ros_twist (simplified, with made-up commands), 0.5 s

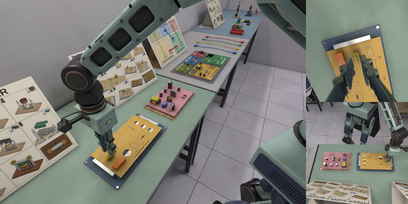R 350 498 79, 0 0 -100, 87 49 0, 19. Base. Camera -6 490 528, 71 -32 -63, -43 -90 -3

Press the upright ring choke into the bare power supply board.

twist: {linear: {x: 0.110, y: -0.203, z: 0.038}, angular: {x: 0.01, y: 0.00, z: -0.92}}
gripper: {position: 0.019}
cmd_vel: {linear: {x: 0.000, y: 0.000}, angular: {z: 0.000}}
